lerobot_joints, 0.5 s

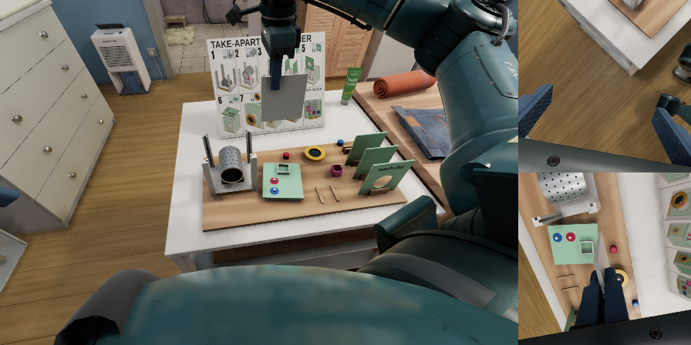R joints 99 50 -85 82 -85 104 -37, 513 -309 272, -2 0 -100, 94 -34 -2, 3. L joints 130 53 -104 119 -69 75 -16, 412 154 339, 27 -25 -93, -96 -19 -22, 110. Torso joints 370. Base. Head -29 49. Camera 97 -38 523, 58 -32 -75, -48 -88 0
{"right_j1.pos": 99.3, "right_j2.pos": 49.7, "right_j3.pos": -84.6, "right_j4.pos": 82.1, "right_j5.pos": -84.8, "right_j6.pos": 104.2, "right_j7.pos": -36.7, "right_grip.pos": 2, "left_j1.pos": 129.5, "left_j2.pos": 53.3, "left_j3.pos": -104.3, "left_j4.pos": 118.6, "left_j5.pos": -68.6, "left_j6.pos": 74.6, "left_j7.pos": -16.2, "left_grip.pos": 100, "t1.pos": 370.1, "forward.pos": 0.0, "left.pos": 0.0, "turn_left.pos": 0.0, "pan.pos": -29.0, "tilt.pos": 48.9}

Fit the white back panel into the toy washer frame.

{"right_j1.pos": 100.0, "right_j2.pos": 32.1, "right_j3.pos": -86.1, "right_j4.pos": 73.0, "right_j5.pos": -84.2, "right_j6.pos": 101.7, "right_j7.pos": -28.2, "right_grip.pos": 0, "left_j1.pos": 129.4, "left_j2.pos": 53.4, "left_j3.pos": -104.4, "left_j4.pos": 118.7, "left_j5.pos": -68.7, "left_j6.pos": 74.5, "left_j7.pos": -16.2, "left_grip.pos": 100, "t1.pos": 371.0, "forward.pos": -0.2, "left.pos": 0.0, "turn_left.pos": 0.0, "pan.pos": -28.9, "tilt.pos": 48.9}
